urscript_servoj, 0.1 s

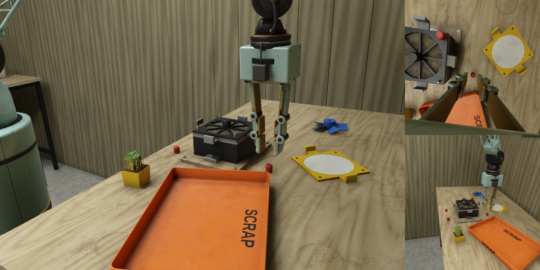R joints 63 41 105 0 34 -62, 379 -681 77, 0 -1 -100, 0 -100 1, 33. Torso joints 148. Base. Camera -371 -1000 408, 77 53 -35, 55 -83 -5
servoj([1.0950, 0.7140, 1.8245, -0.0062, 0.5978, -1.0860])
rq_move(207)
set_torso([0.148])
set_base([0.000, 0.000, 0.0000])

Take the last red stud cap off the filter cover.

servoj([1.0739, 0.6593, 1.8096, -0.0060, 0.6732, -1.0653])
set_base([0.000, 0.000, 0.0002])
